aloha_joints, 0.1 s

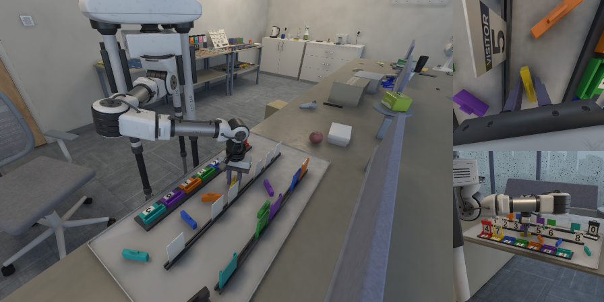R joints 40 91 -101 118 86 -80 -57, 645 135 24, -1 0 -100, -70 -71 0, 26. Torso joints 582. Base. Camera 1147 -172 567, -73 39 -56, 46 89 2
[0.694, 1.594, -1.761, 2.055, 1.507, -1.394, -0.998, 0.23, 0.582, 0.000, 0.000, 0.000]

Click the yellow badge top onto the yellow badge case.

[0.694, 1.593, -1.762, 2.057, 1.506, -1.394, -0.998, 0.00, 0.582, 0.000, 0.000, 0.000]
